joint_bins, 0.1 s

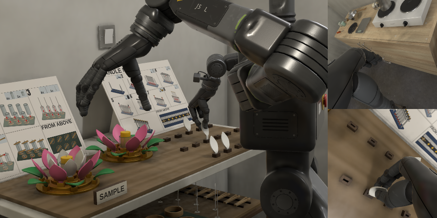R joints 86 97 -95 111 74 -64 38, 340 -496 71, -26 9 -96, 91 -32 -27, 0, tips 15 39 124, 24 52 126, 6 52 125, -10 40 58, -21 40 53. L joints 66 119 -28 137 96 -86 57, 242 423 317, 0 0 -100, -87 -50 0, 96, tips 15 12 123, 21 -106 124, 4 -106 125, -13 -107 122, -28 -104 102. Torso joints 317. Base. Camera -193 1332 504, 34 -92 -19, -94 -34 -3

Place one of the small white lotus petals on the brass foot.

130 128 132 129 130 123 127 0 128 128 128 128 128 128 128 128 128 128 128 128 128 128 128 128 128 128 128 128 128 128 255 128 128 128 128 128 128 128 128 128 128 128 128 128 128 128 128 128 128 128
